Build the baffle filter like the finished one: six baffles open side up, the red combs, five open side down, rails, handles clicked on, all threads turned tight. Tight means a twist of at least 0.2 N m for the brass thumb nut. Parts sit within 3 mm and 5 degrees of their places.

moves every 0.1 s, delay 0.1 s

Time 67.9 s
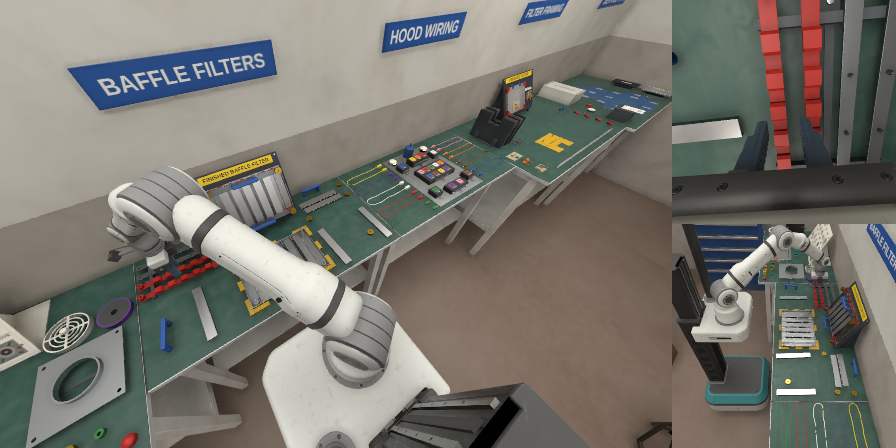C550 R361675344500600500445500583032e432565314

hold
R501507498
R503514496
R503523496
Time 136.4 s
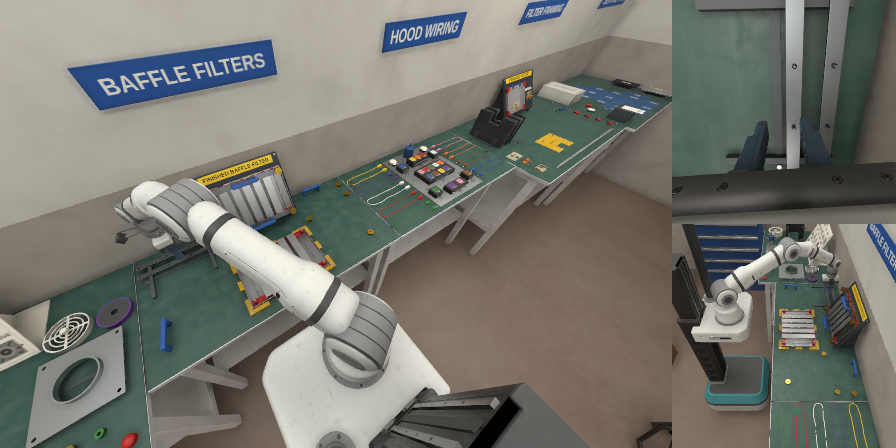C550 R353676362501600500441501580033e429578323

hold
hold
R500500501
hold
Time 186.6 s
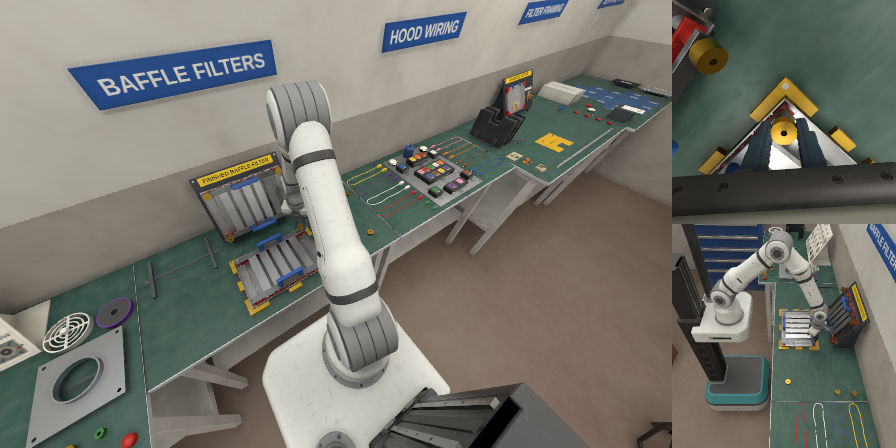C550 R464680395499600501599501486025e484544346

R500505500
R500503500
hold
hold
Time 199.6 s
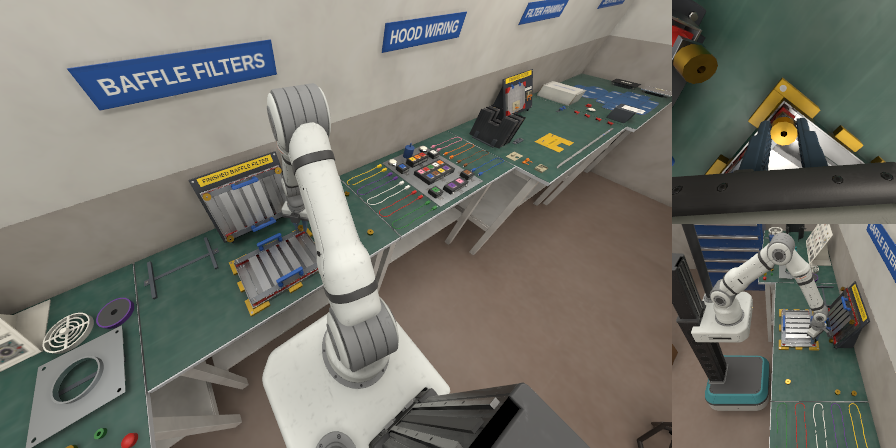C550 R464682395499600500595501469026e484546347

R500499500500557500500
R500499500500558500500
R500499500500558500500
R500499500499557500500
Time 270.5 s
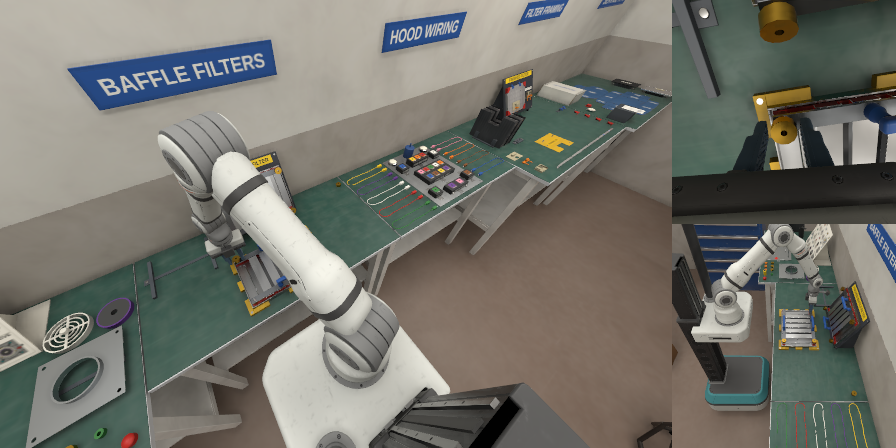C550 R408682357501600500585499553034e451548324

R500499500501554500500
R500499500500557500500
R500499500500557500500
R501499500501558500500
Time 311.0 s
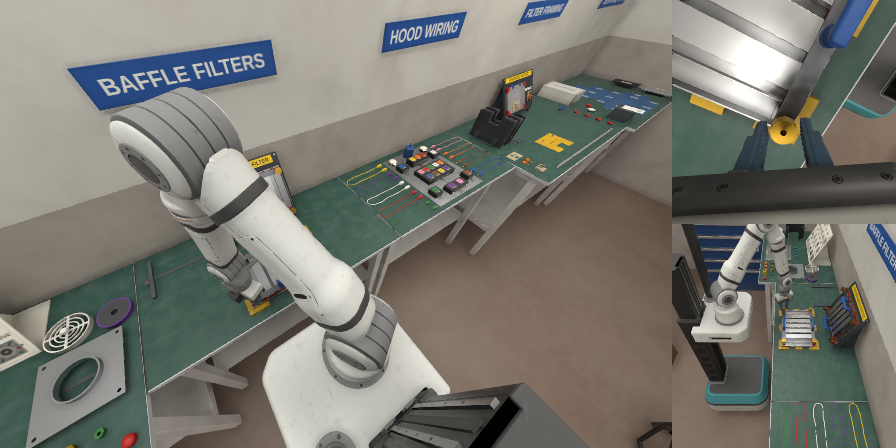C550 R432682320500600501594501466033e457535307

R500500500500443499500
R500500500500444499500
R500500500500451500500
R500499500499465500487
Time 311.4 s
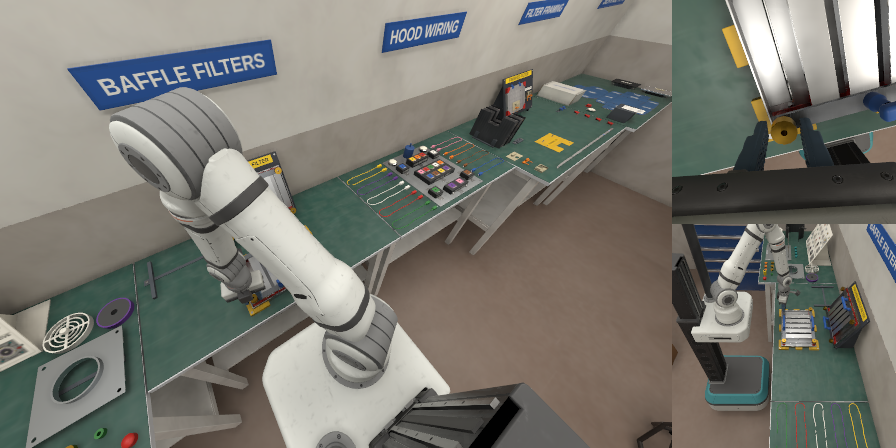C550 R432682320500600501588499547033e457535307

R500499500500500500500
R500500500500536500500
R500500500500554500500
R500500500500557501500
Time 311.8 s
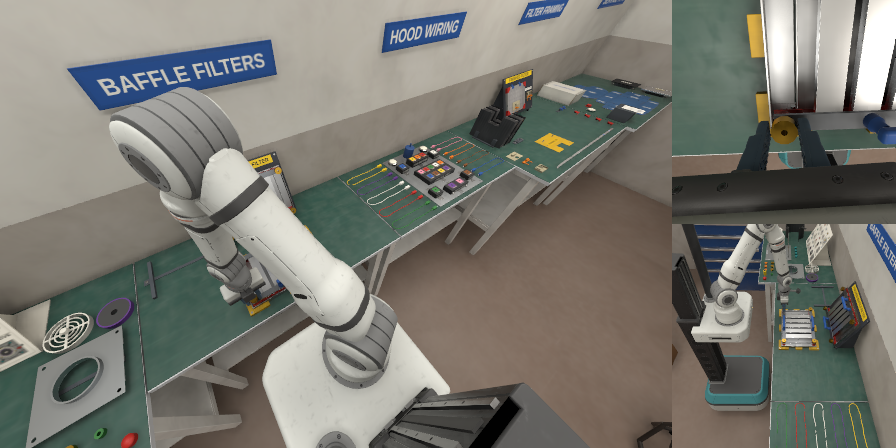C550 R432682320500600501586499551026e457535307

R500500500501557501500
R500500500500558500500
R500500500500558500500
R500500500500557500500
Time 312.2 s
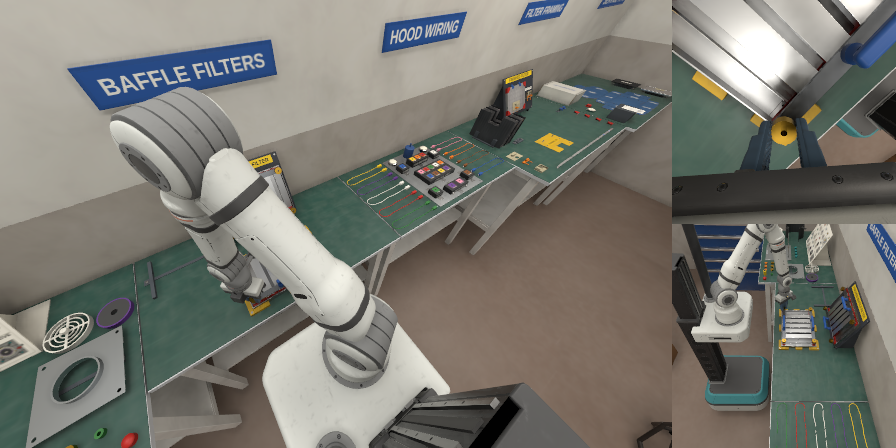C550 R432682320500600501596501471025e457535307

R500500500500557500500
R500500500501558500500
R501500500501558500500
R501500500500557501500
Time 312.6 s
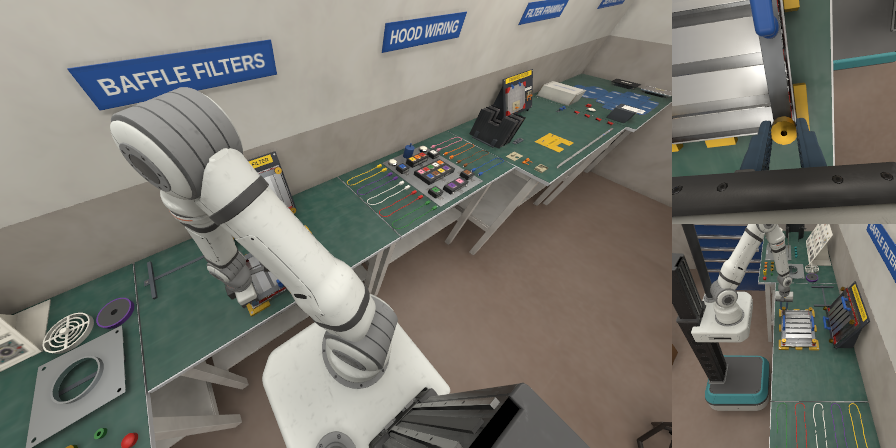C550 R432682320500600501542501409025e457535307

R501500499500557501500
R501500499501558500500
R501500499501558500500
R501500499500557500500
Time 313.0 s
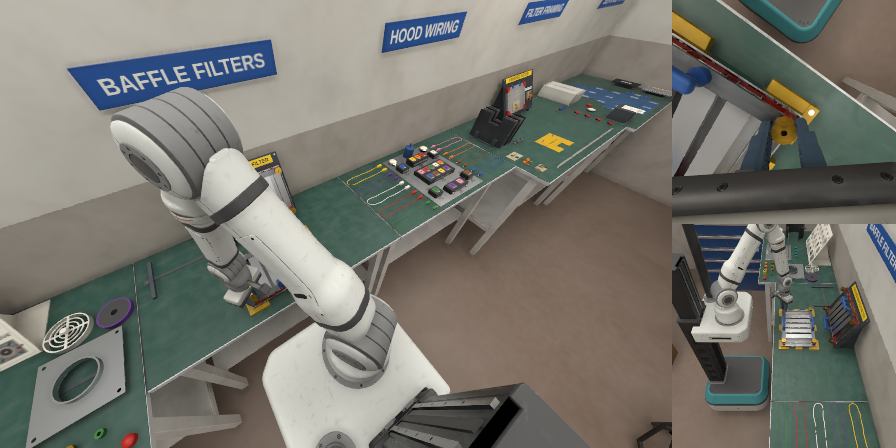C550 R432682320500600501471501404025e457535307

R501500499500557500500
R500500499500557500500
R500500499500557501500
R500500499501558501500
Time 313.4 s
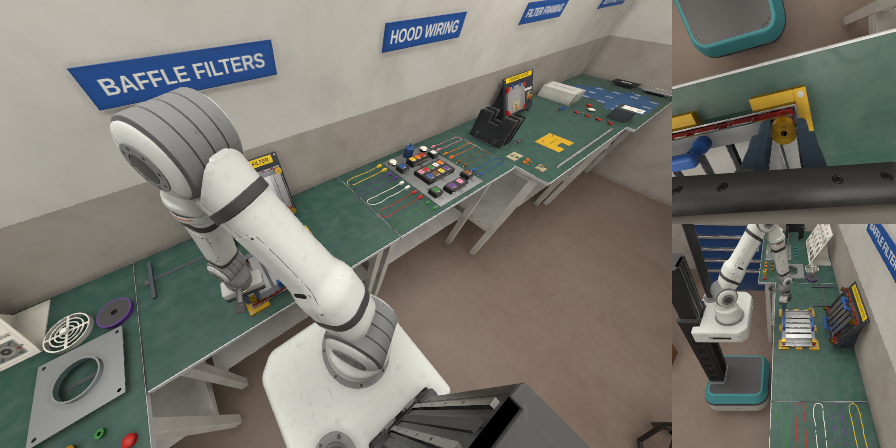C550 R432682320500600501406500467025e457535307

R500500499501558500500
R500500499500557501500
R500500499500557501500
R500500499500557501500
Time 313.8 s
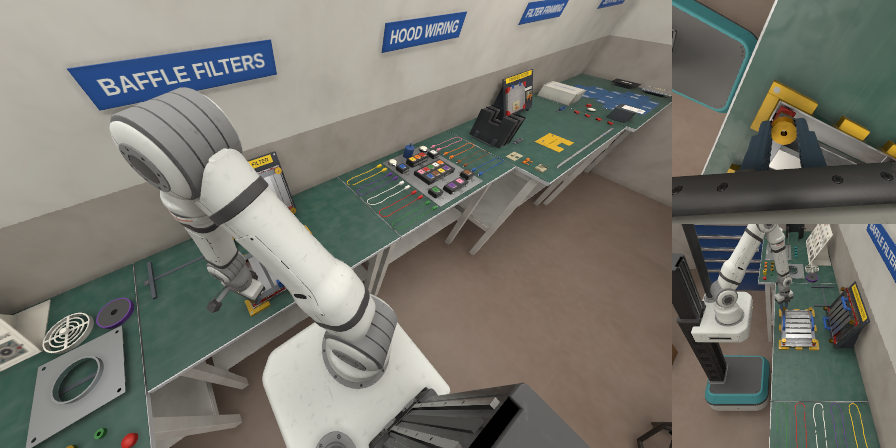C550 R432682320500600501413499548025e457535307

R500500499500558501500
R500500499501557500500
R500500499501550500500
R500500499500540501500
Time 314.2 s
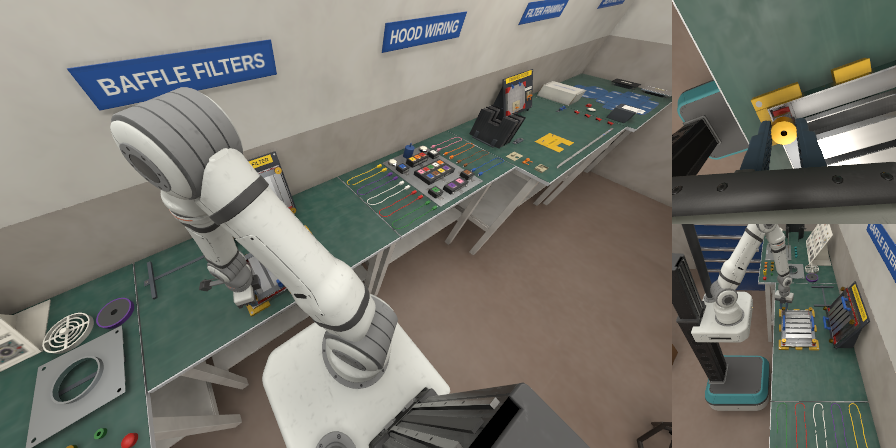C550 R432682320500600501477499597025e457535307

R500500499500523501500
R500500499500509500500
hold
hold
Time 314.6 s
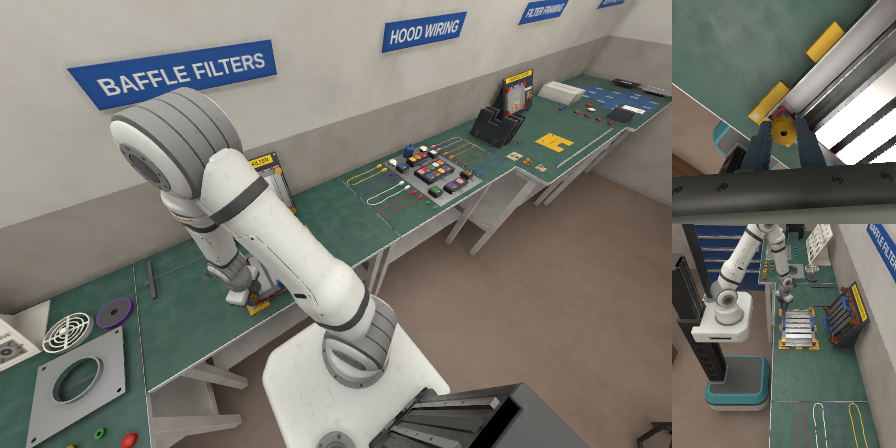C550 R432682320500600501515499599025e457535307

R500500500500476500510
R500500500500453500509
R500500499500443500500
R500500499500442500500
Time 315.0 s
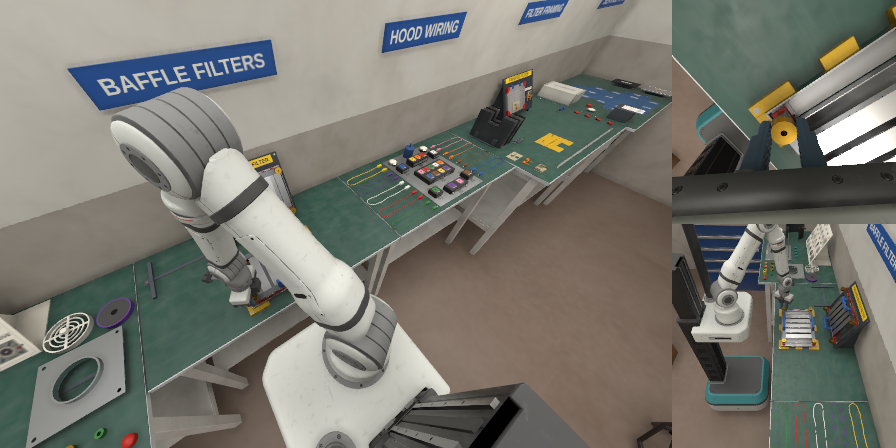C550 R432682320500600501483499599030e457535307

R500500500500442500500
R500499501500443499500
R500499500500443499500
R500500500500442500500
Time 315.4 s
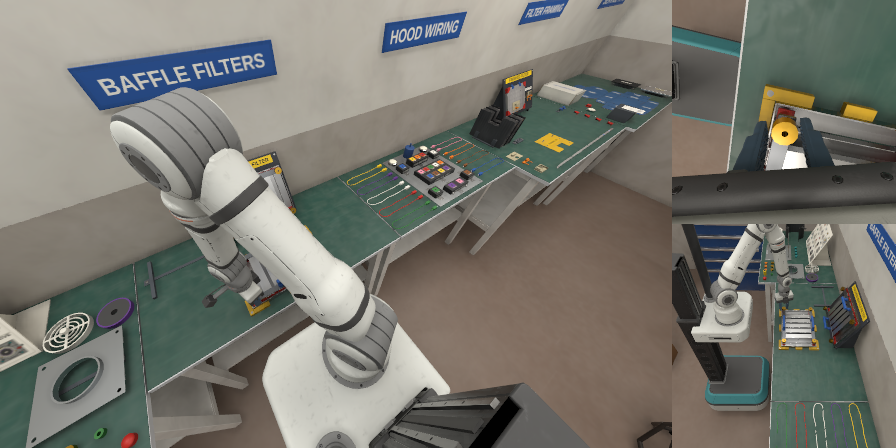C550 R432682320500600501415499553034e457535307

R500500500499442500500
R500500500500443499500
R500500500500443499500
R500500500500443500500
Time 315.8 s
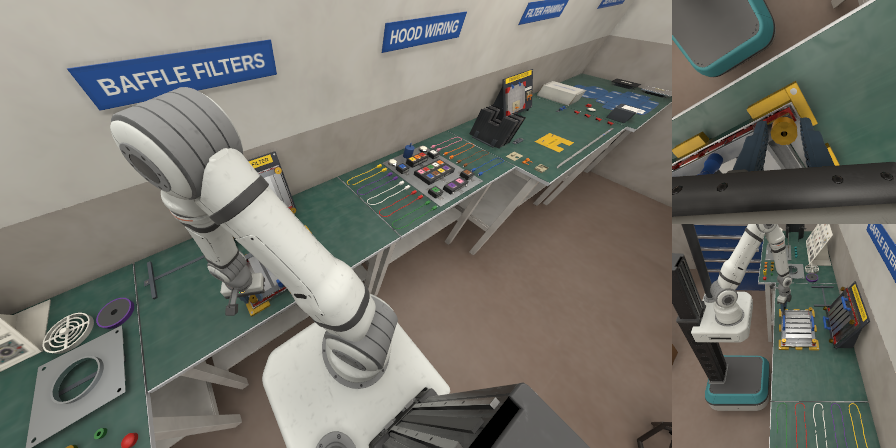C550 R432682320500600501404500473034e457535307

R500500500499443500500
R500500500500442499500
R500500500500442499500
R500499500500443500500
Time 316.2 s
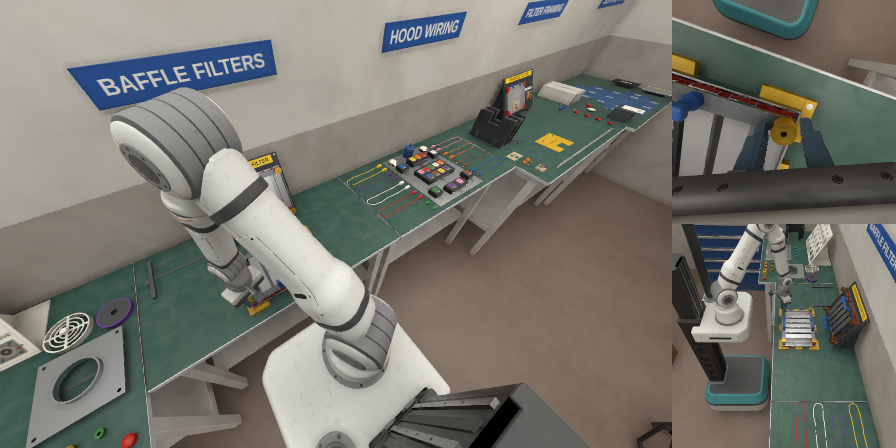C550 R432682320500600501456501410034e457535307

R500499500500443500500
R500500500500443500500
R500500500500442499500
R500500500500442499500
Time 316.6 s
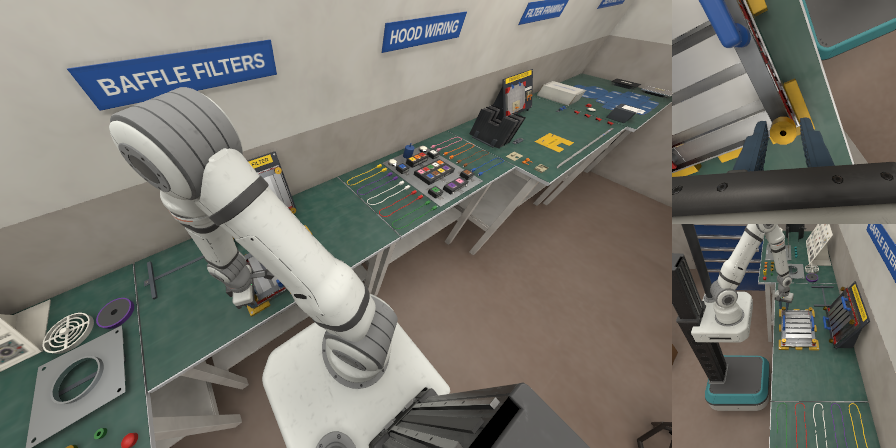C550 R432682320500600501537501407034e457535307

R500500500500443500500
R500500500499443500500
R501500500500443499500
R500500500500442499500
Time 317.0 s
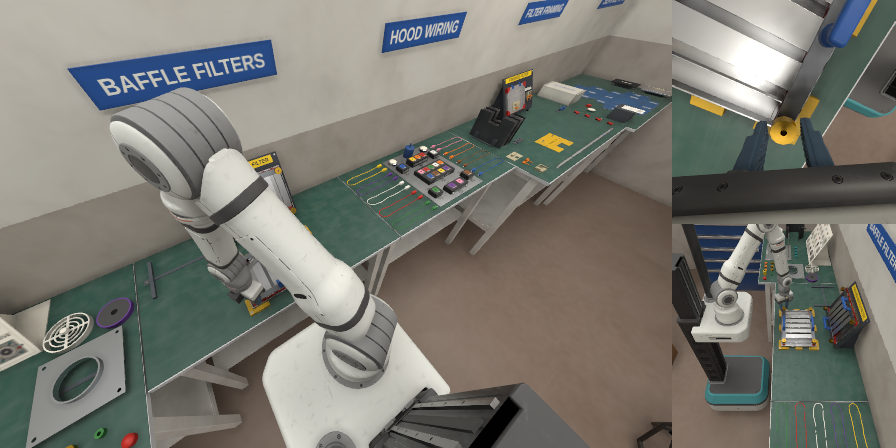C550 R432682320500600501594501465034e457535307

R500500500500442500500
R500499500499444500500
R501499500500451500500
R500500500500464500487
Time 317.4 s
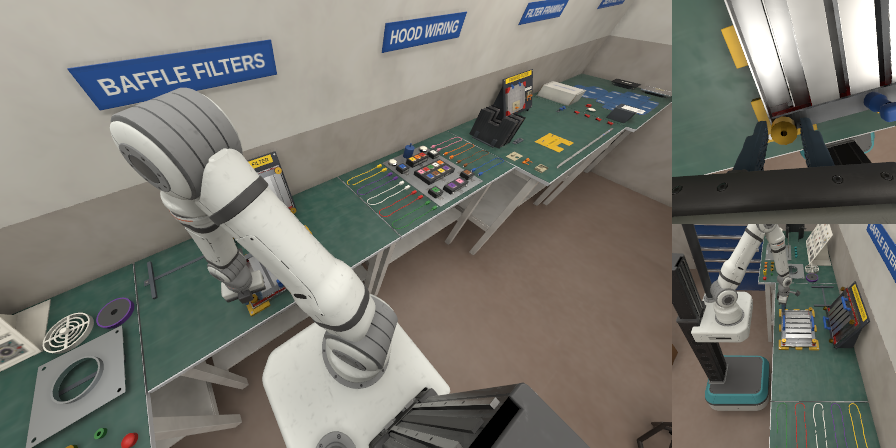C550 R432682320500600501589500546034e457535307

R500500500500499500500
R500500500500535500500
R500500500500554500500
R500500500500558500500
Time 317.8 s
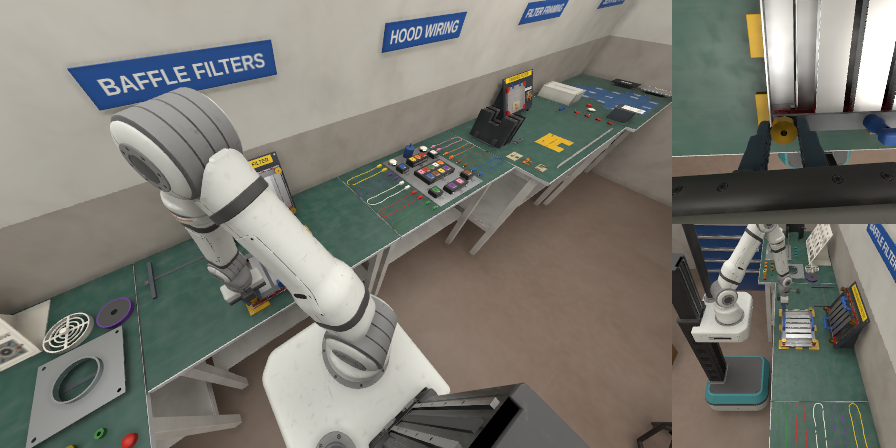C550 R432682320500600501586500552026e457535307

R500500500500558501500
R500500500501558501500
R500500500501557500500
R500500500500557500500
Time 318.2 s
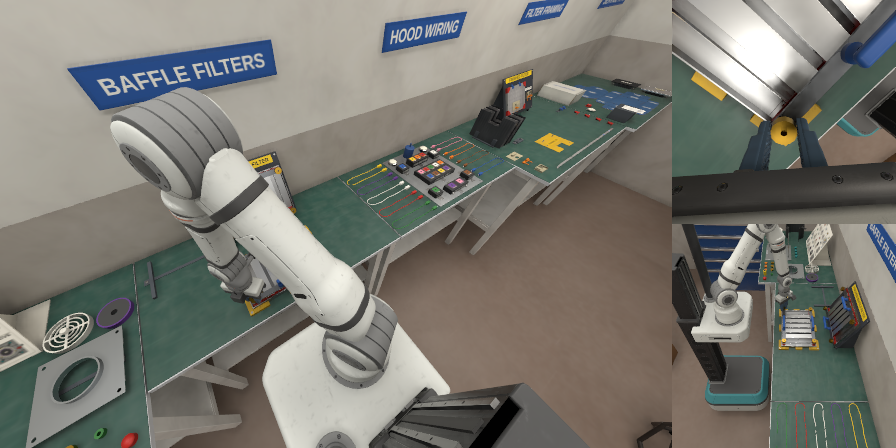C550 R432682320500600501595501470026e457535307

R500500500500558501500
R501500500500558501500
R501500500500557500500
R501500500500557500500
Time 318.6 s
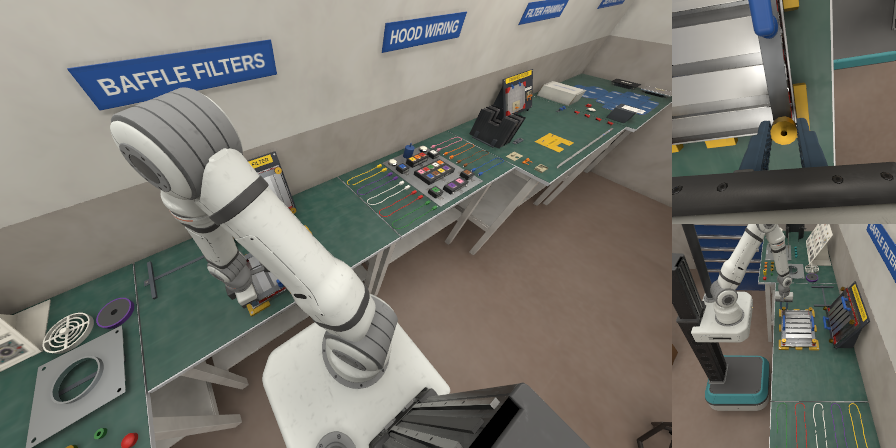C550 R432682320499600501542501409026e457535307

R501500500500557500500
R501500499500558500500
R501500499500558500500
R501500499500557500500
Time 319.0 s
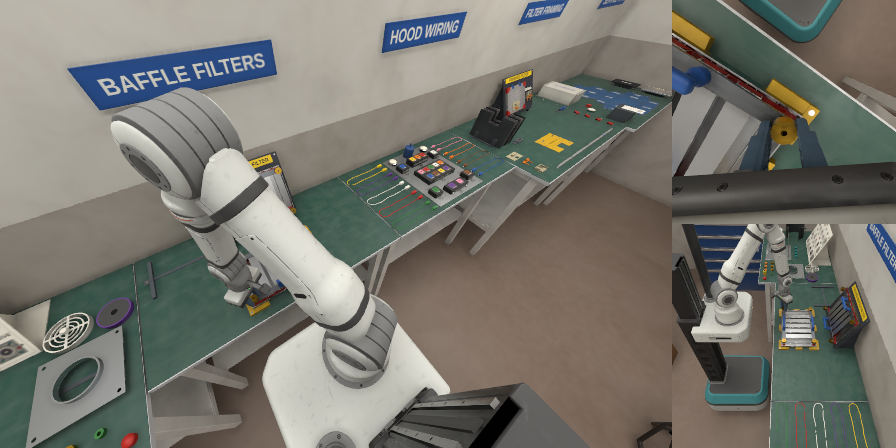C550 R432682320500600501461501408026e457535307

R501500499500557500500
R501500499500558500500
R500500499500558500500
R500500499501557500500
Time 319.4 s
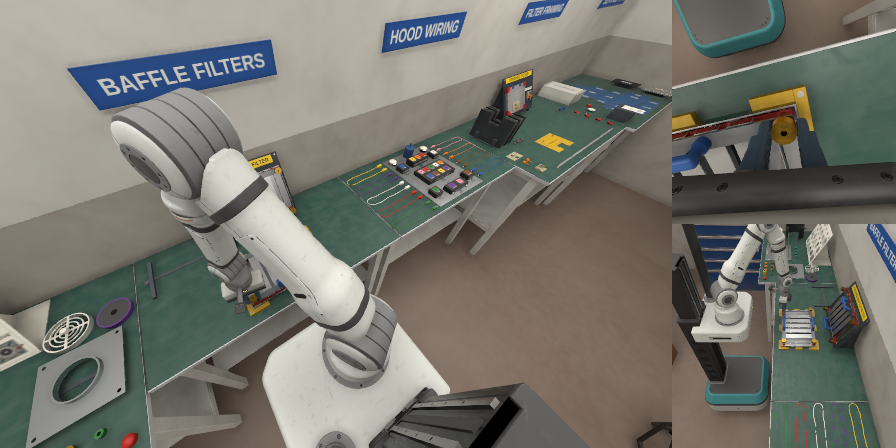C550 R432682320500600501405500468026e457535307

R500500499501557500500
R500500499500557501500
R500500499500558501500
R500500499500558501500
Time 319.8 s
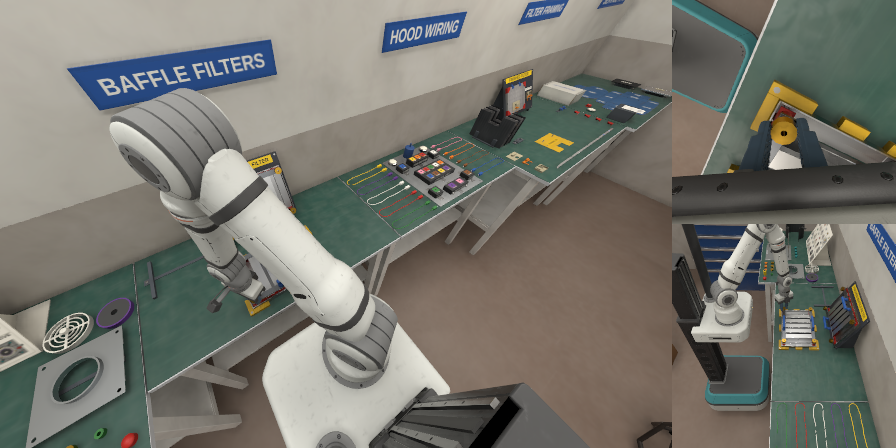C550 R432682320500600501408500539026e457535307

R500500499500557501500
R500500499501556500500
R500500499501550500500
R500500499500540500500
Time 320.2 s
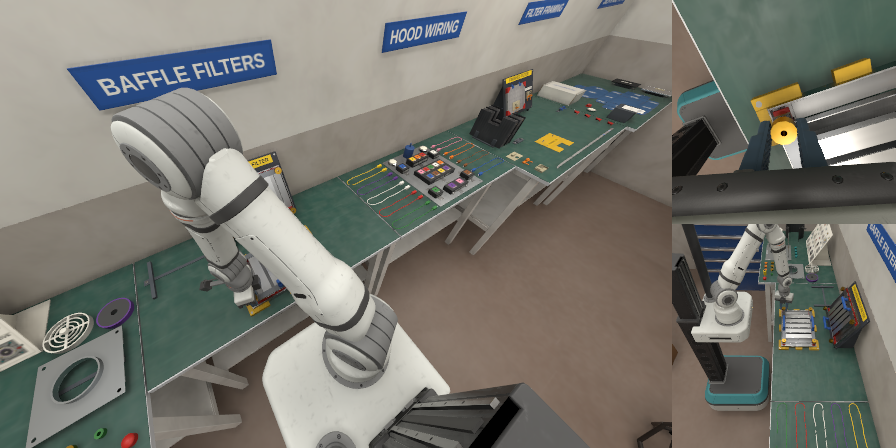C550 R432682320500600501477499597026e457535307

R500500499500523501500
R500500499500509500500
hold
hold
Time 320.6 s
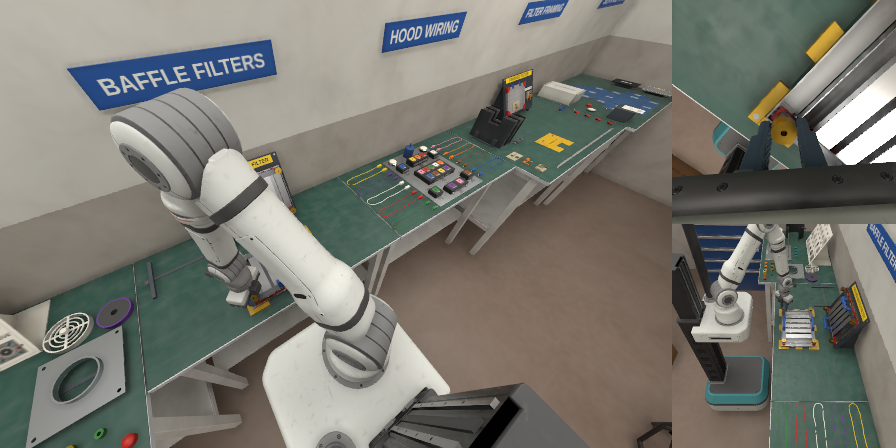C550 R432682320500600501515499599026e457535307

R500500499500476500510
R500500499500453500508
R500500500500442500500
R500499500500442500500
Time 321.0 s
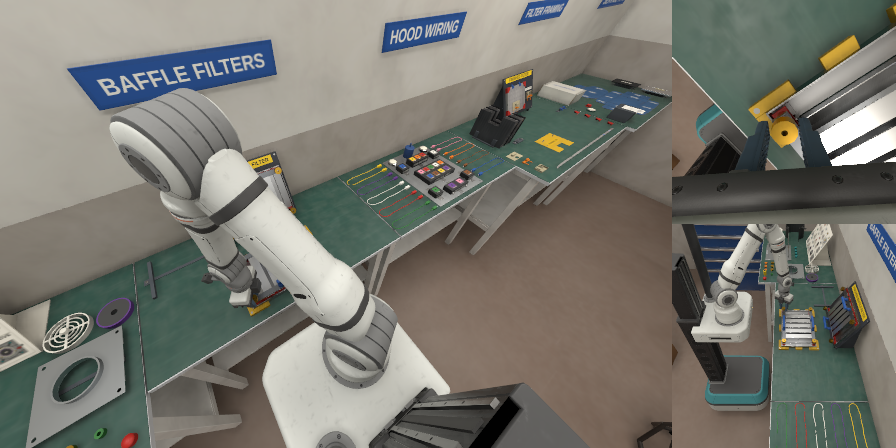C550 R432682320500600501484499599035e457535307

R500499500500442499500
R500500500500443499500
R500500500499443499500
R500500500499443500500
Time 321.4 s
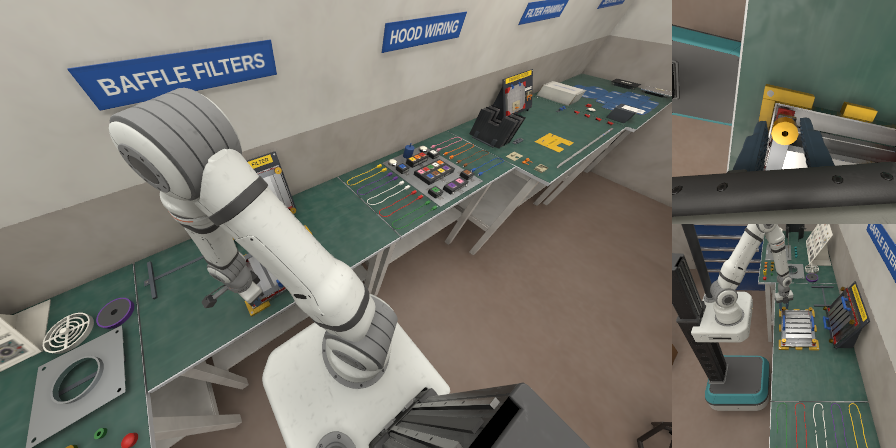C550 R432682320500600502415499553034e457535307

R500500500500442500500
R500500500500442500500
R500500500500443499500
R500500500500443499500
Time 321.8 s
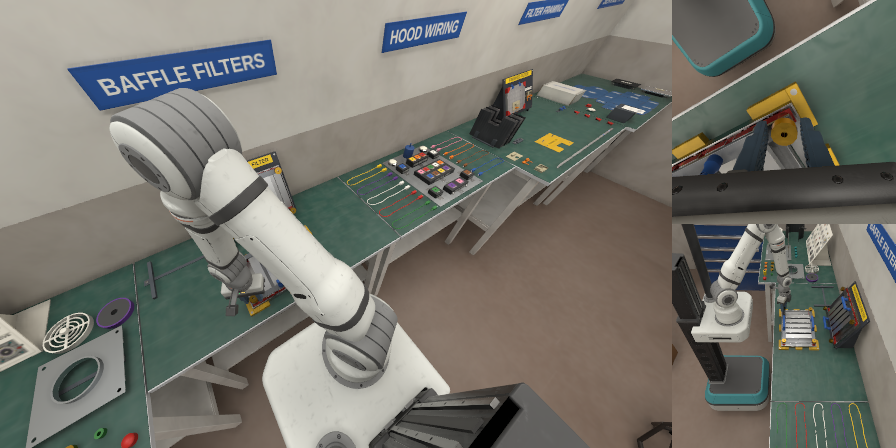C550 R432682320499600501404500473034e457535307

R500500500500442500500
R500499500500442500500
R500499500500443499500
R500500500500443499500
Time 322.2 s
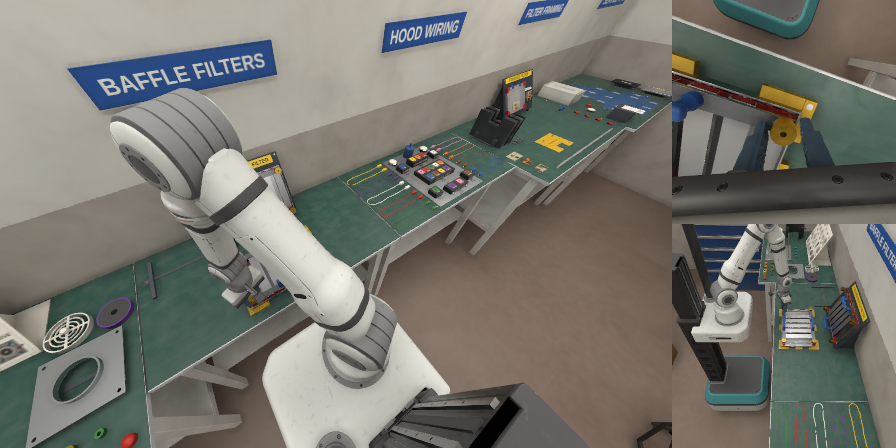C550 R432682320499600501456501410034e457535307

R500500500500443499500
R500500500499443500500
R500500500499442500500
R500500500500442500500
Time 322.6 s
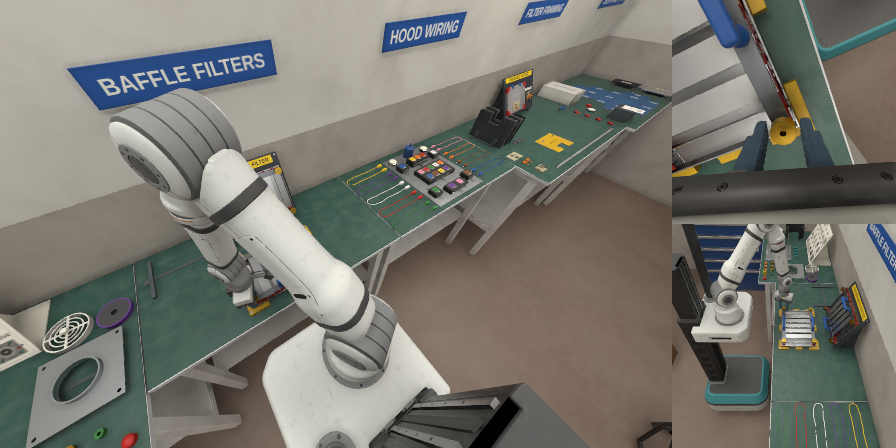C550 R432682320500600501537501407034e457535307

R500500500500442500500
R500499500500443499500
R500500501500443499500
R500500500500443500500
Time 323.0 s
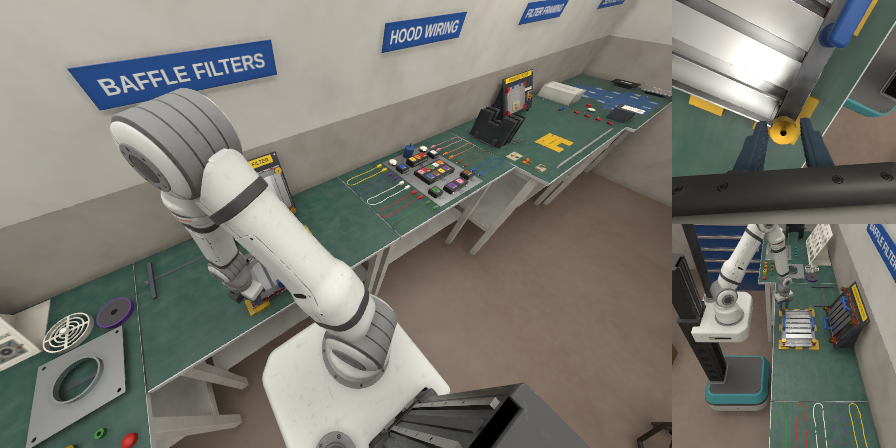C550 R432682320500600501590501456034e457535307

R501500500500443500500
R501499500500444500500
R500500500500449500500
R500500500500462500487
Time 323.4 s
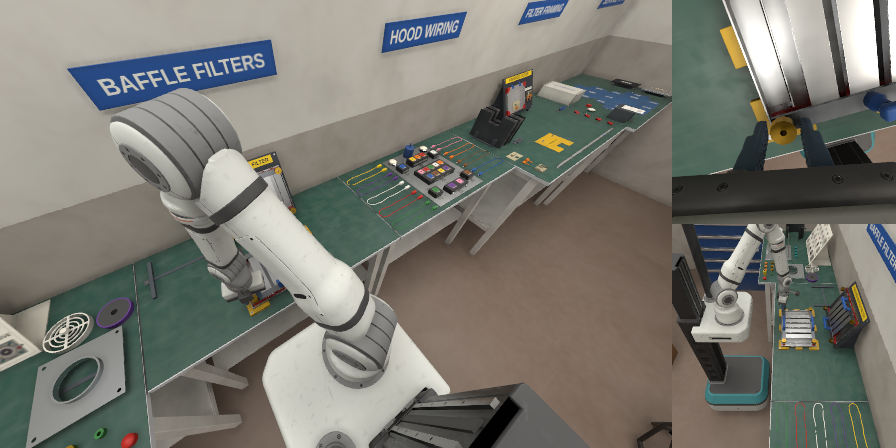C550 R432682320500600501589500546034e457535307

R500500500500498500500
R500500500500535500500
R500500500500554500500
R500500500500558500500
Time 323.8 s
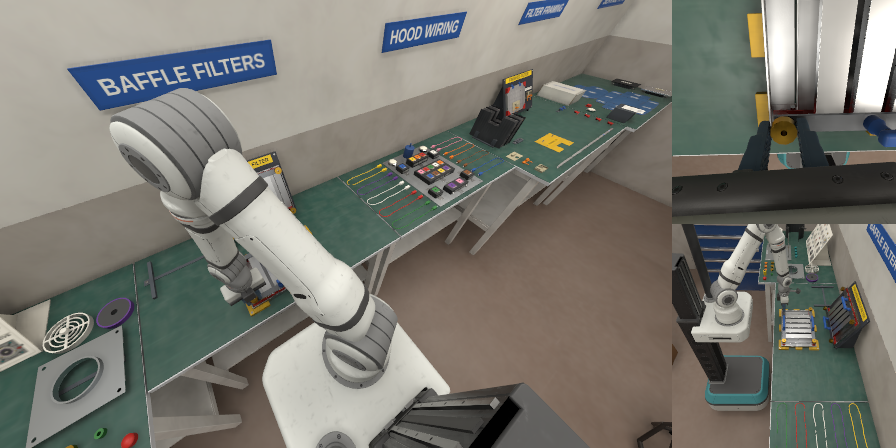C550 R432682320500600501585499553026e457535307

R500500500500558501500
R500500500500557501500
R500500500500557500500
R500500500500558500500
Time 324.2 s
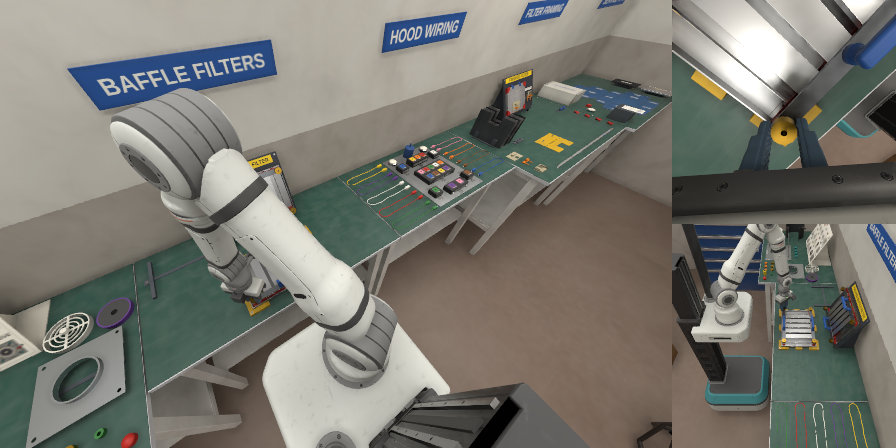C550 R432682320500600501596501472026e457535307

R500500500500558500500
R501500500501557500500
R501500500501557500500
R501500500500558500500
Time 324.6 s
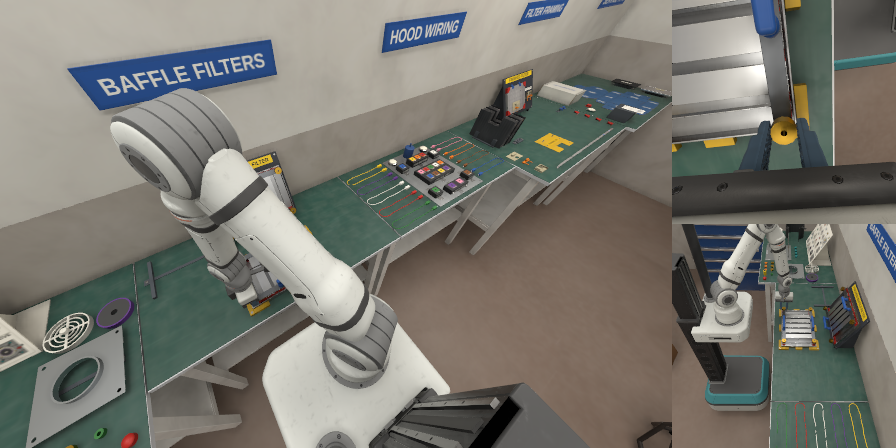C550 R432682320500600501543501410026e457535307

R501500500500558501500
R501500499501557501500
R501500499500557500500
R501500499500557500500
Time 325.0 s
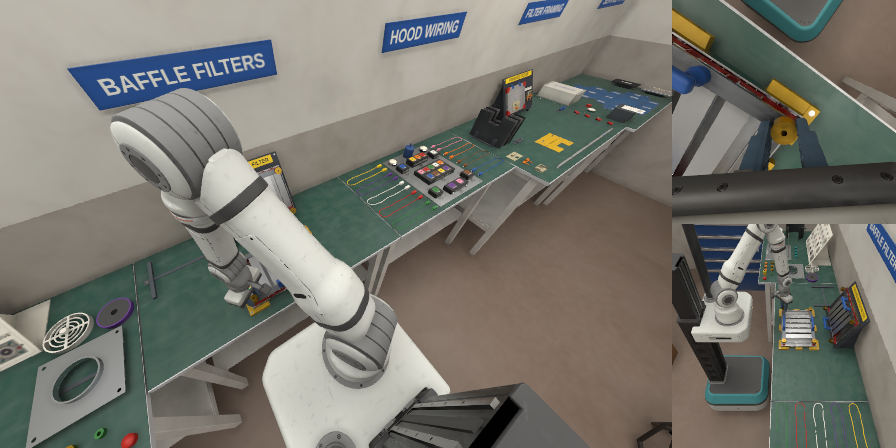C550 R432682320499600501462501407026e457535307

R501500499500558500500
R501500499500558500500
R500500499500557500500
R500500499500557501500
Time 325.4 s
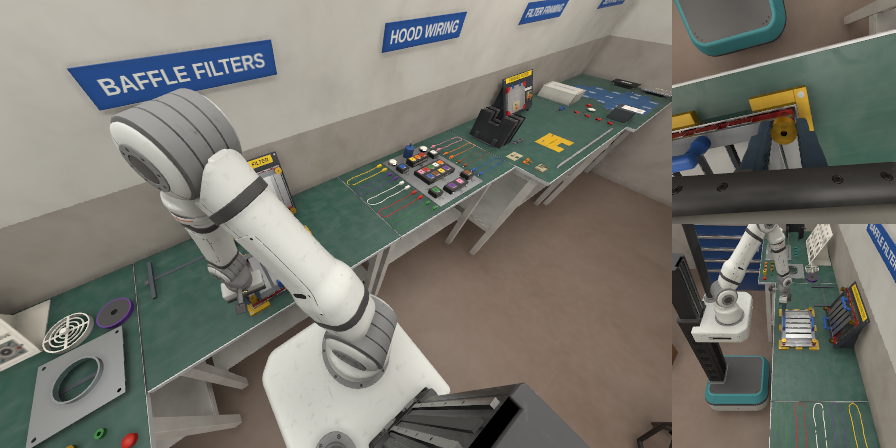C550 R432682320500600501406500467026e457535307

R500500499500558501500
R500500499500558501500
R500500499500557501500
R500500499500557501500
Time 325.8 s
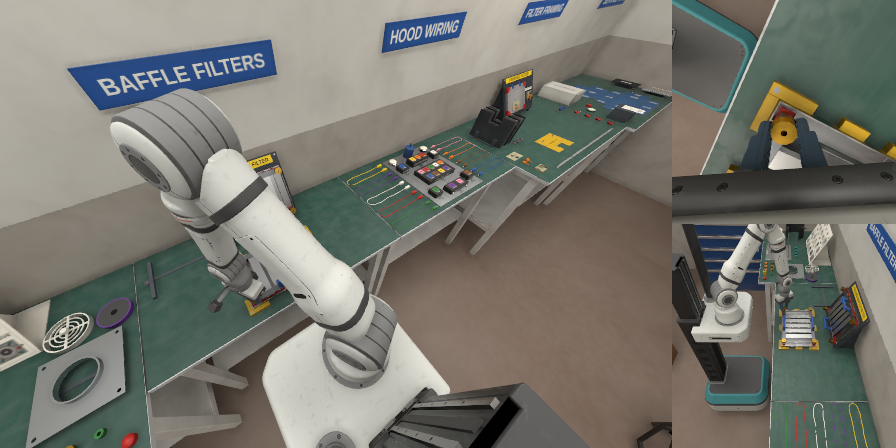C550 R432682320500600501408500538026e457535307

R500500499500557500500
R500500499501556500500
R500500499501550500500
R500500499500541501500
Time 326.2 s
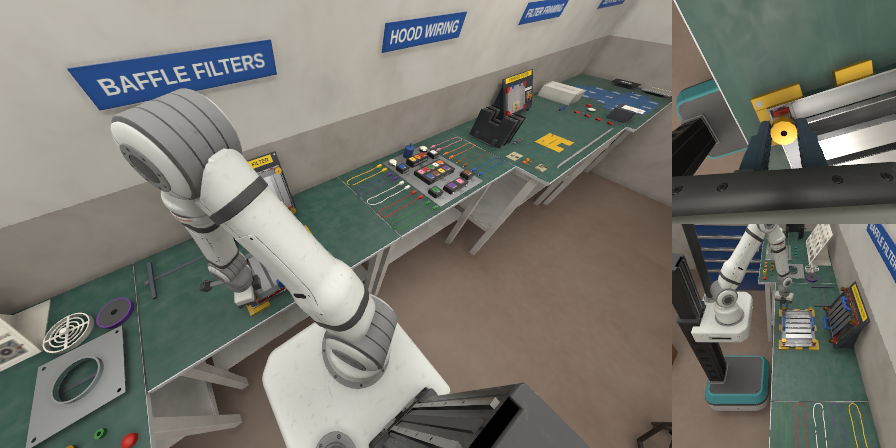C550 R432682320500600501475499597026e457535307

R500500499500524501500
hold
hold
hold
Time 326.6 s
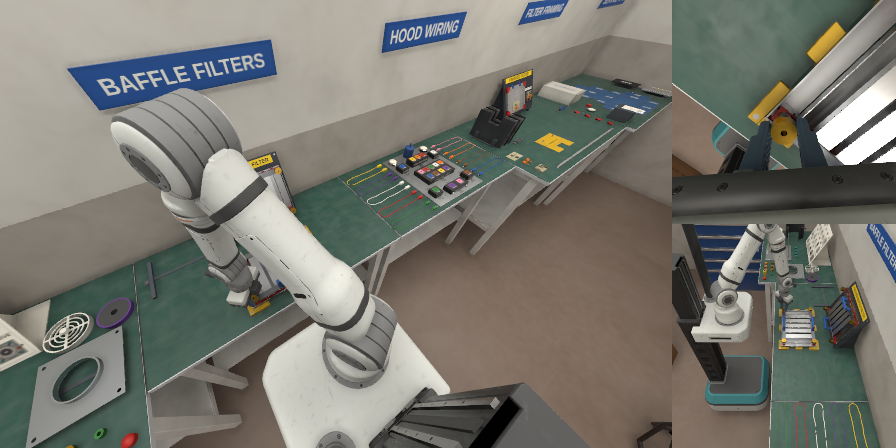C550 R432682320499600501514499599026e457535307

R500500500500477499510
R500500500500453499507
R500500499500443500500
R500500499500443500500
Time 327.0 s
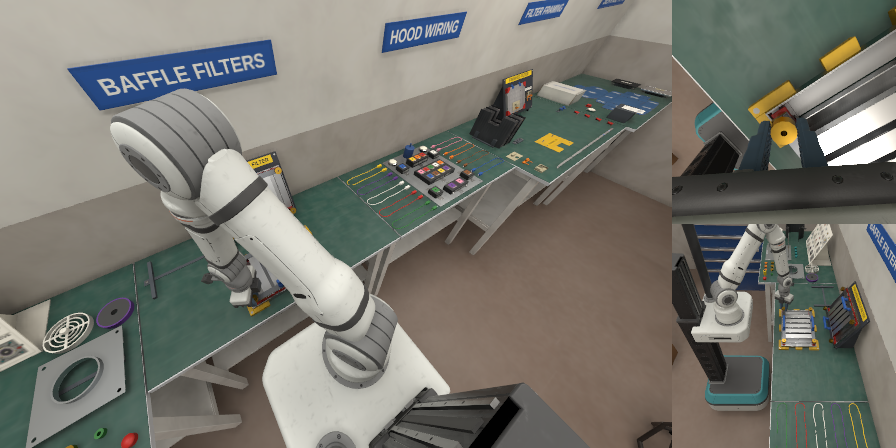C550 R432682320500600501482499598030e457535307

R500499500500443500500
R500499501500442499500
R500500500500442499500
R500500500499443500500
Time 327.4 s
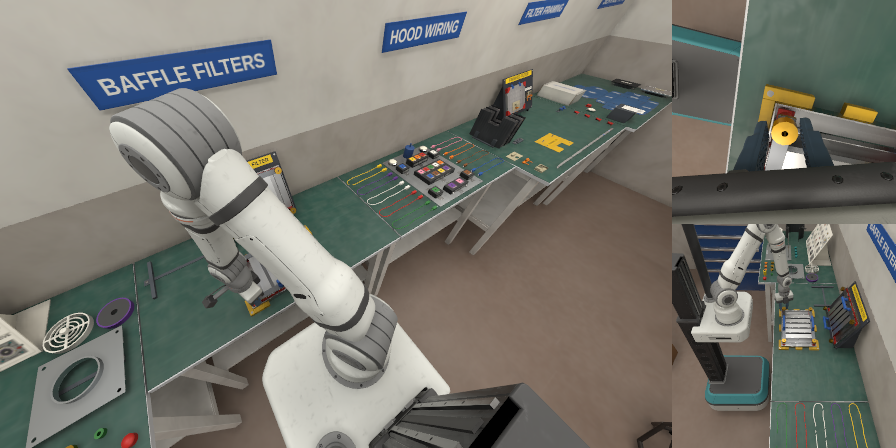C550 R432682320500600501415499552033e457535307

R500500500499443500500
R500500500500442500500
R500500500500442499500
R500500500500443499500
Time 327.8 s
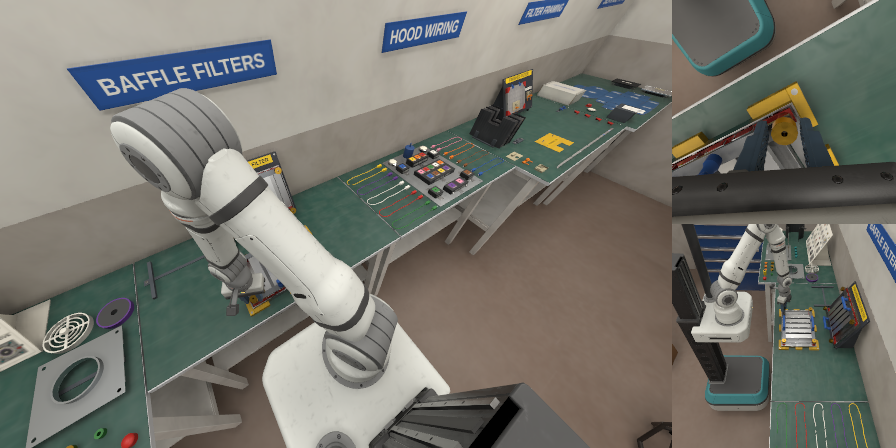C550 R432682320499600501402500482033e457535307

R500499500500443500500
R500499500500443500500
R500500500500443499500
R500500500500442499500
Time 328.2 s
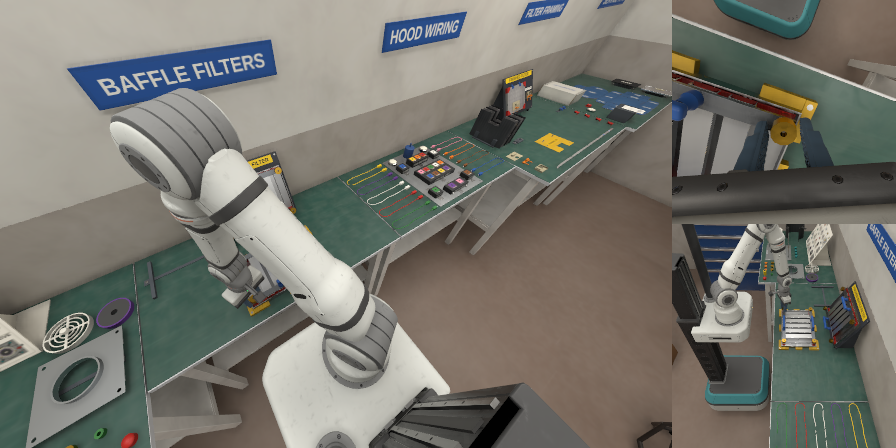C550 R432682320499600501457501410033e457535307

R500500500500442500500
R500500500500443500500
R500500500500443499500
R500500500500442499500
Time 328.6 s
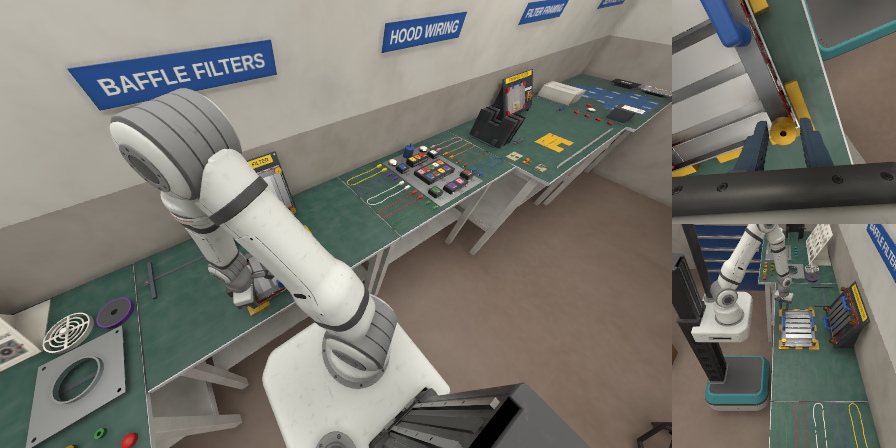C550 R432682320499600501538501408033e456535307

R500500500499442500500
R500499500499443500500
R500499500500443500500
R500500500500443500500
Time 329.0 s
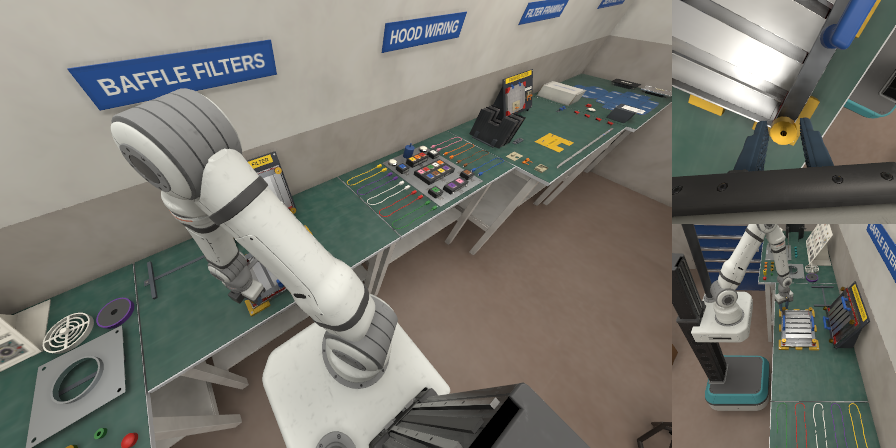C550 R432682320500600501594500467033e457535307

R500500500500443499500
R500500500500444500500
R500500500500451500500
R501500500500466500482
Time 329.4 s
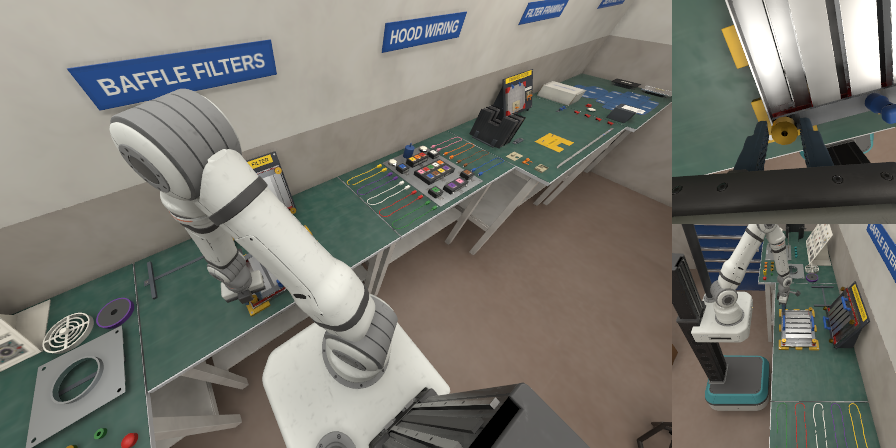C550 R432682320500600501588500547033e457535307

R500500500500501500500
R500500500500536500500
R500500500500554500500
R500500500500558500500
